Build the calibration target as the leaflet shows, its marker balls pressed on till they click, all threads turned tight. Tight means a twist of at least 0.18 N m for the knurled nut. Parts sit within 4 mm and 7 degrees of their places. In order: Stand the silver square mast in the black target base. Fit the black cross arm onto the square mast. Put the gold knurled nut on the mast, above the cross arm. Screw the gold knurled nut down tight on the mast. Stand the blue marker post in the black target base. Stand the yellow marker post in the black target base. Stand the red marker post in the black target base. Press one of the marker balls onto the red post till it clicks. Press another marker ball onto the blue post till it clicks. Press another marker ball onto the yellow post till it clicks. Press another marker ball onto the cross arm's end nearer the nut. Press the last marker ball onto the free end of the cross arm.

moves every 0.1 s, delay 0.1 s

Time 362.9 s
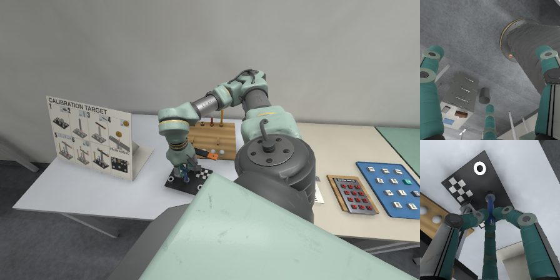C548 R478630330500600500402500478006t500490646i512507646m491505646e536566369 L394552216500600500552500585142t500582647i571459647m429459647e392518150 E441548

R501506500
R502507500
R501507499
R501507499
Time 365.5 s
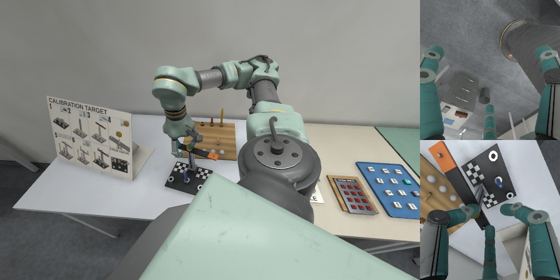C548 R478605341500600500404500473039t500472646i523513646m476514646e541556369 L394552216500600500552500585142t500582647i571459647m429459647e392518150 E441548

R506489572500496500500
R508500575500496500500
R513507575
R518510574501497500500
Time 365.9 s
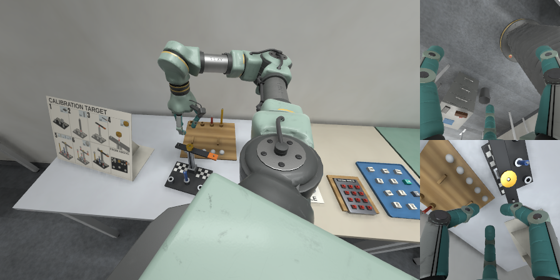C548 R480602363500600499405500469039t500473647i523513646m476514646e549552368 L394552216500600500552500585142t500582647i571459647m429459647e392518150 E441548

R525510572501497500500
R532510570501496500500
R539510566501496500500
R544510563501496500500
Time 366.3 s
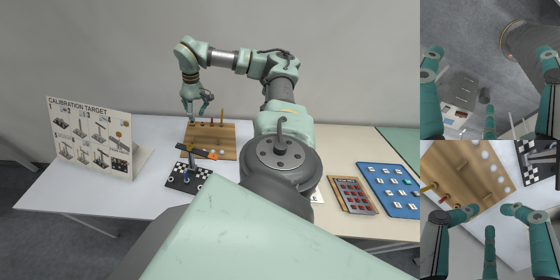C548 R487605385500600499406500466039t500473647i523513646m476514646e554552366 L394552216500600500552500585142t500582647i571459647m429459647e392518150 E441548

R549510559501496500500
R553510556
R555512553501497500500
R555515550501497500500
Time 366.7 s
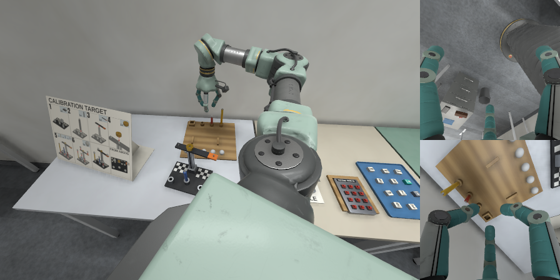C548 R502609404500600499407500462039t500473647i523513646m476514646e559552364 L394552216500600500552500585142t500582647i571459647m429459647e392518150 E441548

R548518544501496500500
R540521535501496500500
R528521523501496500500
R517519513
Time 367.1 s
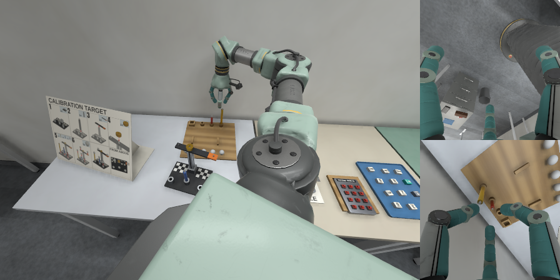C548 R516615418500600499409499458039t500473647i523513646m476514646e561552364 L394552216500600500552500585142t500582647i571459647m429459647e392518150 E441548

R509513506501498500500
hold
R501502500501499500500
R500499499
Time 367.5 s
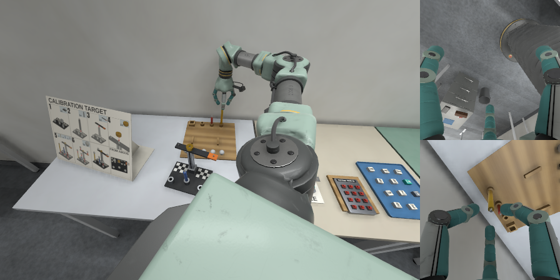C548 R519620420500600499410500456039t500473647i523513646m476514646e561553364 L394552216500600500552500585142t500582647i571459647m429459647e392518150 E441548

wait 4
R500497498
hold
hold
R500498498
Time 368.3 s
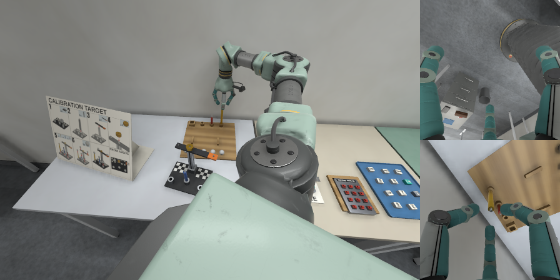C548 R519620420500600500410500456039t500473647i523513646m476514646e561553364 L394552216500600500552500585142t500582647i571459647m429459647e392518150 E441548

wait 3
R500504498t500505500i497498500m504498500
R500511498
R500518498t500506500i497498500m504498500
R500522498t500505500i496498500m504498500
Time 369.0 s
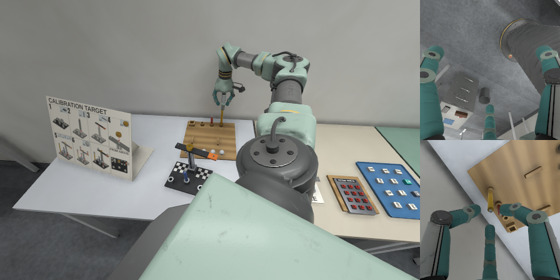C548 R519621420500600500410500456033t500476647i522512646m478513647e561553364 L394552216500600500552500585142t500582647i571459647m429459647e392518150 E441548

R500520498t500505500m504498500
R500515498t500505500i496498500m504497500
R500508498t500505500i496498500m504497500
Rt500505500m504497500
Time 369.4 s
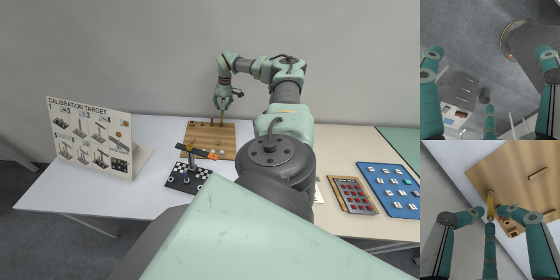C548 R519627420500600500410500456023t500482647i518510646m483510647e560555364 L394552216500600500552500585142t500582647i571459647m429459647e392518150 E441548

Rt500505500i496498500m504498500
Rt500505500i496498500m505498500
Rt500505500i496498500m505498500
Rt500505500i496498500m505497500
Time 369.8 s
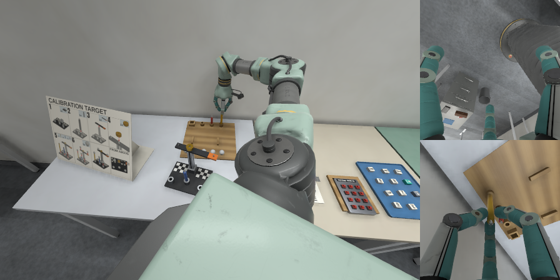C548 R519629420500600500410500456012t500488647i514508646m487507647e560555364 L394552216500600500552500585142t500582647i571459647m429459647e392518150 E441548

Rt500501499i499499499m501499499
Rt500505497i494496497m506496496
R500495499t500508495i489493494m511493493
R500490499t500511494i486492492m514492491
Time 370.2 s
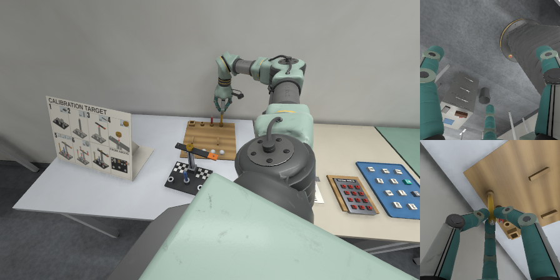C548 R519629420500600500410500456009t500490647i512507646m489506647e560555364 L394552216500600500552500585142t500582647i571459647m429459647e392518150 E441548

R500481499
R499475497m513493492
R492474490
R482476481
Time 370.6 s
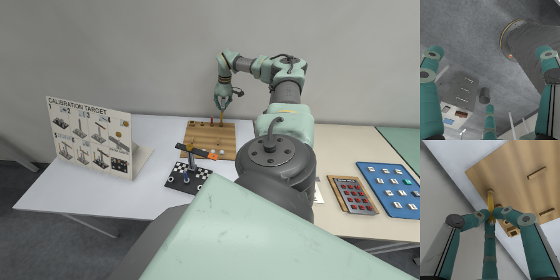C548 R518625420500600500410500456006t500491646i512506646m490506646e560554364 L394552216500600500552500585142t500582647i571459647m429459647e392518150 E441548

R470481470
R460485461
R453489455
R450491451e487501506
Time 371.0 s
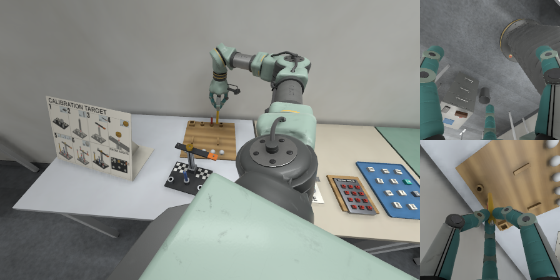C548 R511619413500600500410500456006t500491646i512506646m490506646e561553363 L394552216500600500552500585142t500582647i571459647m429459647e392518150 E441548

R449493450e483501507
R448493449e478501508
R448493449
R449493449500499500500
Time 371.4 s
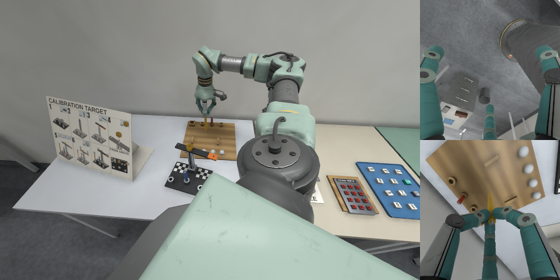C548 R495617398500600500410500456006t500491646i512506646m490506646e558553365 L394552216500600500552500585142t500582647i571459647m429459647e392518150 E441548

R450494448
R451494447
R453494445
R455493443
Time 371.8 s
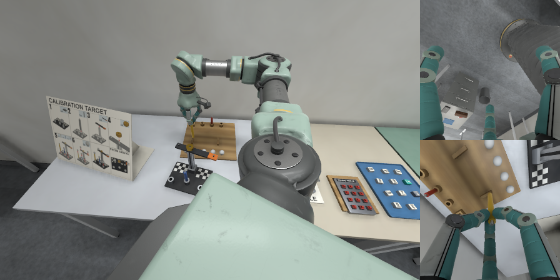C548 R479615383500600500411500455006t500491646i512506646m490506646e548555368 L394552216500600500552500585142t500582647i571459647m429459647e392518150 E441548

R458493441
R462493439
R469494436
R477494432e462505502
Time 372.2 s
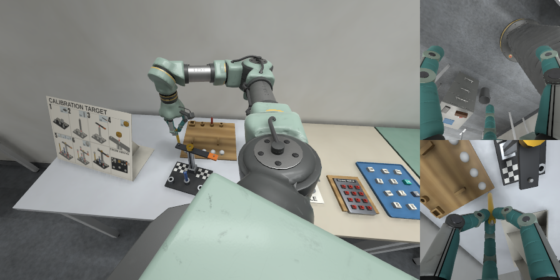C548 R466614366500600500411500455006t500491646i512506646m490506646e536557370 L394552216500600500552500585142t500582647i571459647m429459647e392518150 E441548

R488496430
R496499430
R502506438
R504512449499499500500
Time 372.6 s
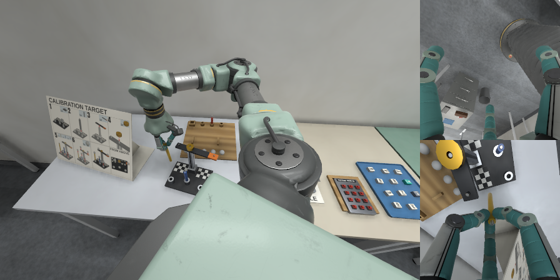C548 R460613345500600501411500455006t500491646i512506646m490506646e526559370 L394552216500600500552500585142t500582647i571459647m429459647e392518150 E441548

R503516465
R503517479
R502512489
hold
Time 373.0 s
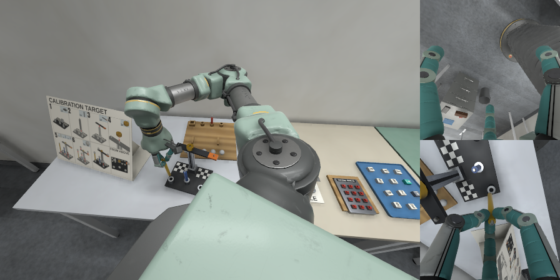C548 R461617332500600500411500455006t500491646i512506646m490506646e520563370 L394552216500600500552500585142t500582647i571459647m429459647e392518150 E441548

hold
Ri486494492m513494493
hold
hold
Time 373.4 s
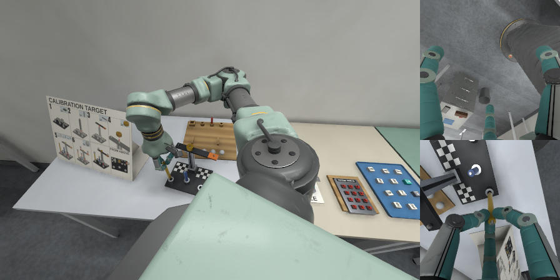C548 R461619331500600500411500454006t500491646i511506646m490506646e520564369 L394552216500600500552500585142t500582647i571459647m429459647e392518150 E441548

hold
R501499500
R501500501
hold
hold
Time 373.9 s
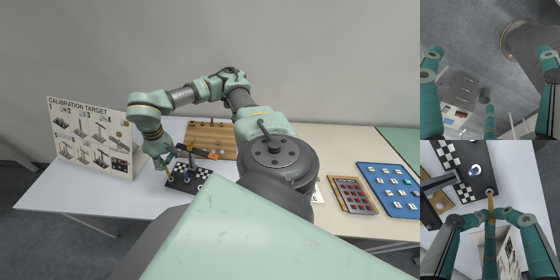C548 R461619331500600500411500454006t500492646i511507646m490506646e520564369 L394552216500600500552500585142t500582647i571459647m429459647e392518150 E441548

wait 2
R502500499
R502502499
R502504499500501500500
R502506499
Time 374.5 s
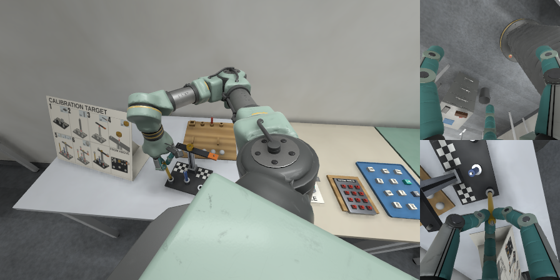C548 R461620331500600500411500454006t500492646i511507646m490506646e520565369 L394552216500600500552500585142t500582647i571459647m429459647e392518150 E441548

R501507500
R501507500
R501507500
R501506500
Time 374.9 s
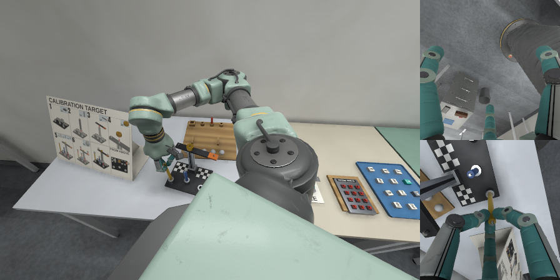C548 R461622331500600500411500455006t500492646i511507646m490506646e520566369 L394552216500600500552500585142t500582647i571459647m429459647e392518150 E441548

R502507500
R502507500
R502507500
R502506500
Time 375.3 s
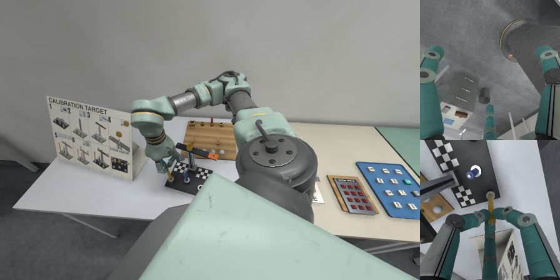C548 R461625331500600500411500455006t500492646i511507646m490506646e521567369 L394552216500600500552500585142t500582647i571459647m429459647e392518150 E441548

R502506500
R501507500
R501507500
R501505500
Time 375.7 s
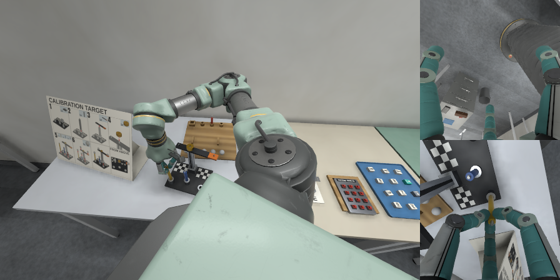C548 R462627331500600499411500455006t500492646i511507646m490506646e522568369 L394552216500600500552500585142t500582647i571459647m429459647e392518150 E441548

hold
Rt500509495i487493492m514495492
hold
hold
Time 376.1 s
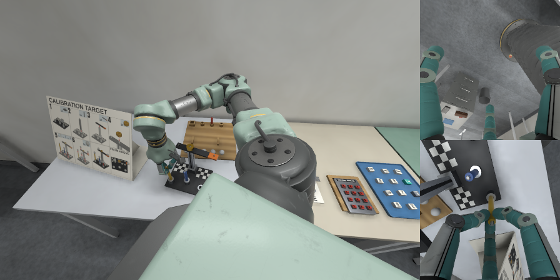C548 R461628332500600500411500455006t500492646i511507646m490506646e522569369 L394552216500600500552500585142t500582647i571459647m429459647e392518150 E441548

R501499500t500505498i492496496m508496496
R501498501t500501500i498499500m501499500
R501497501500501500500t500499500i501501500m499500500
R501495501t500498500i502501500m498501500
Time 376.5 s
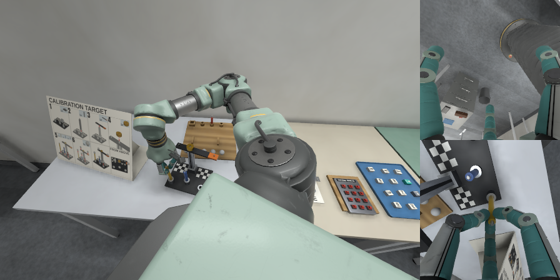C548 R462628332500600500411500455008t500491646i512507646m489506647e522569369 L394552216500600500552500585142t500582647i571459647m429459647e392518150 E441548

R501488500t500496499i503502499m497502499
R501479501t500492500i505503500m495503500
R502467504t500484500i512507500m488507500
R504458509i509505501m490506501
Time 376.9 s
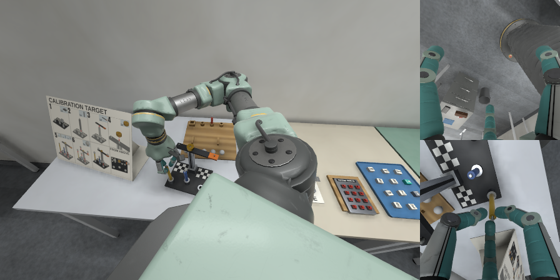C548 R462624332500600500410500456018t500485646i516509646m485509646e522568369 L394552216500600500552500585142t500582647i571459647m429459647e392518150 E441548

R507452521
R510452534
R514462548
R517475559
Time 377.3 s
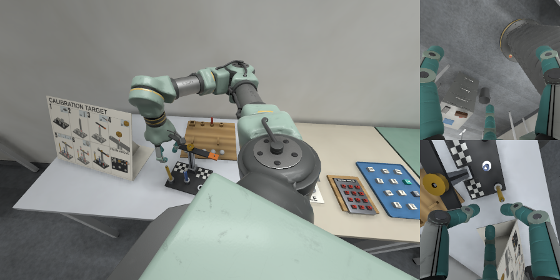C548 R463611339500600500410500456038t500473646i524514646m477514647e525560370 L394552216500600500552500585142t500582647i571459647m429459647e393518150 E441548

R519491565
R521501568
R522508568
R525511568
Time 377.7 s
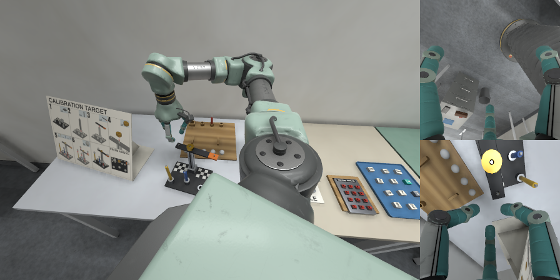C548 R469607359500600499410500456038t500473646i524514647m477514647e537555370 L394552216500600500552500585142t500582647i571459647m429459647e392518150 E441548

R527512566
R530512565
R533512563
R536512562
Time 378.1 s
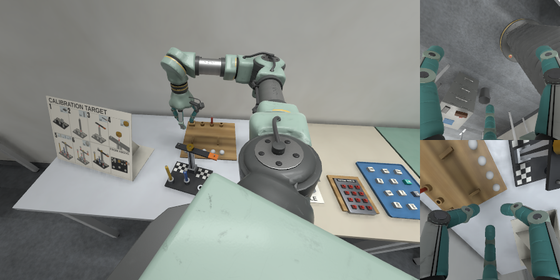C548 R477611380500600499410499456038t500473646i524514647m477514647e546555368 L394552216500600500552500585142t500582647i571459647m429459647e392518150 E441548

R539512560
R541512559
R542513557
R543516556
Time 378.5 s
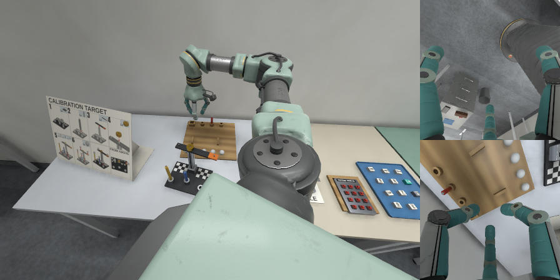C548 R488616399500600499410499456038t500473646i524514647m477514647e551555367 L394552216500600500552500585142t500582647i571459647m429459647e392518150 E441548

R542522553
R539528549e492506502
R532534539e488508503
R523536528
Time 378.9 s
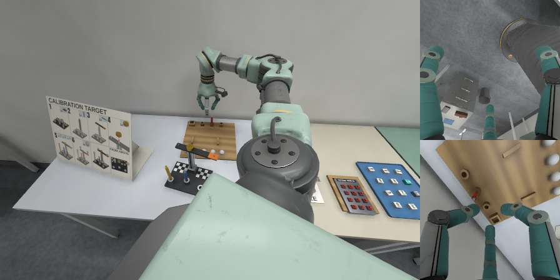C548 R501623415500600499410499456038t500473646i524514647m477514647e552556367 L394552216500600500552500585142t500582647i571459647m429459647e392518150 E441548

R515532516
R508525508
R504515502
hold
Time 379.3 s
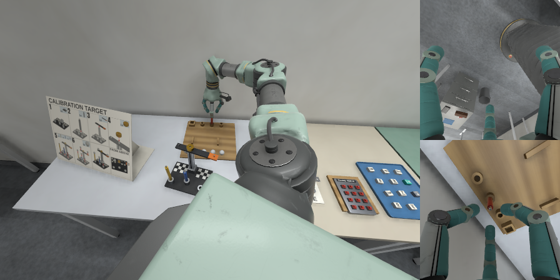C548 R505634421500600499410500456038t500473646i524514647m477514647e549559367 L394552216500600500552500585142t500582647i571459647m429459647e392518150 E441548

hold
R500499499
hold
hold
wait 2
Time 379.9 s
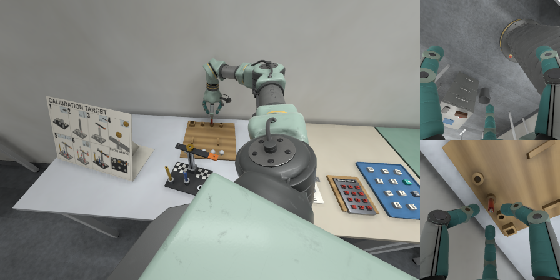C548 R505635421500600499410500456038t500473646i524514647m477514647e548560367 L394552216500600500552500585142t500582647i571459647m429459647e392518150 E441548

R500497498
hold
R500497498
hold
R500498498
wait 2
R500504498t500504500i496498500m505497500
R500510498
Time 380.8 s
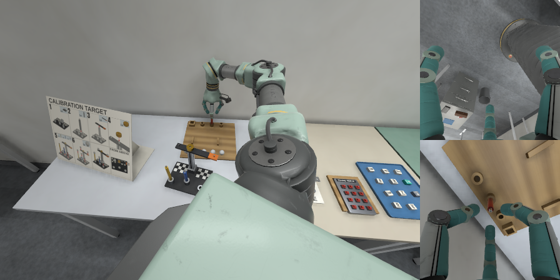C548 R505635421500600499410500456038t500473646i524514647m477514647e548560367 L394552216500600500552500585142t500582647i571459647m429459647e392518150 E441548

R499518498i496497500m505497500
R499522499t500504501i496497500m505497500
R499520499t500504501i496497500m505497500
R499515499t500505500i496498500m505497500
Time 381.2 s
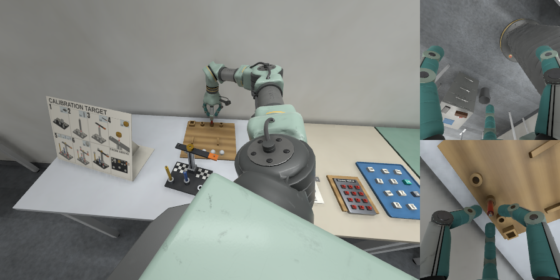C548 R505640421500600499410500456028t500477646i520511647m482511647e547562367 L394552216500600500552500585142t500582647i571459647m429459647e392518150 E441548

R501508498t500506500i495498500m505497500
R500503498t500506500i495498500m505497500
Rt500505500i495497500m505497500
Rt500506500i495497500m505497500
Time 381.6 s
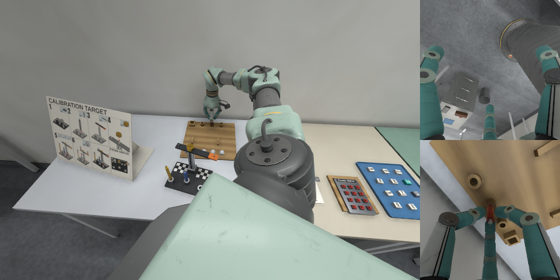C548 R505644421500600499410500456015t500484647i514509647m488507647e546563367 L394552216500600500552500585142t500582647i571459647m429459647e392518150 E441548

Rt500506500i495497500m505497500
Rt500502499i497498499m503498498
Rt500505496i492495495m509495494
Rt500509494i487492491m514492490
